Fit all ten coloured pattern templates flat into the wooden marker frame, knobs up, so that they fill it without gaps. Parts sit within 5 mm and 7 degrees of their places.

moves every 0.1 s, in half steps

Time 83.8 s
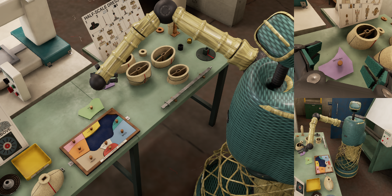C550 R434841582502564577600501496112e518733582

R499512497500498500460
R500522496500498500460
R500520496501500498460
R499510497500500500460
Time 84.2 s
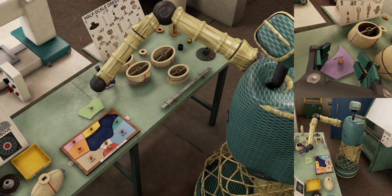C550 R434844582502564577600500497070e517736581

R501502498500500500460
R503500499500500500460
R500500500500500500468
hold
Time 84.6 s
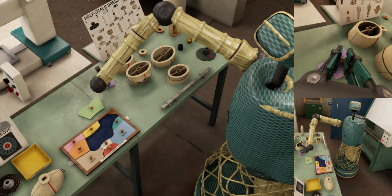C550 R434844582502564577600500497014e516736581

R501498498500498500500
R501488494500492500500
R500474487500482500500
R501454476500466500500
